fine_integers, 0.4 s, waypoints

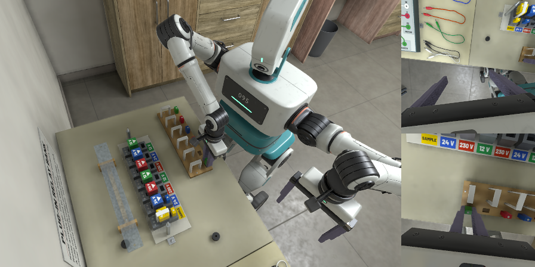R 298 17 44, 0 0 -100, -25 -97 0, 21. L 335 390 278, 0 0 -100, 0 -100 0, 128. Base. Camera 753 350 952, -46 -40 -80, -74 67 10
29765,1695,4385,-31144,4027,10,2069,33537,39046,27789,31405,16,0,12800,0,0,0

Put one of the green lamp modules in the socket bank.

31754,987,12585,-31136,4033,19,1070,33521,39035,27802,31407,17,5,12800,-2,2,-2
